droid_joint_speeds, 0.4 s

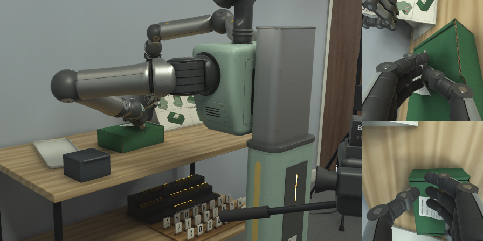R joints 119 11 -127 69 -68 33 -38, 667 -127 931, 9 1 -100, -99 -9 -9, 8, tips 0 -14 144, 23 12 146, 0 12 147, -23 12 147. L joints 85 47 -113 120 6 -27 107, 583 -6 877, 63 -68 -36, -53 -5 -85, 0, tips 0 7 144, 23 0 144, 0 -6 147, -23 -3 144. Torso joints 611. Base. Camera -892 1175 1302, 70 -68 -22, -69 -72 1

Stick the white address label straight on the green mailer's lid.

[0.00, 0.00, 0.00, 0.00, 0.00, 0.00, 0.00, 0.93, 0.000, 0.000, 0.000, 0.000, 0.000, 0.000, 0.000, 0.000, 0.000, 0.000, 0.000, 0.000, -0.02, -0.05, -0.01, 0.01, 0.05, -0.17, 0.02, 1.00, 0.000, 0.000, 0.000, 0.000, 0.002, 0.001, 0.000, 0.003, -0.002, 0.000, 0.003, -0.001, 0.001, 0.000, 0.000, 0.000]
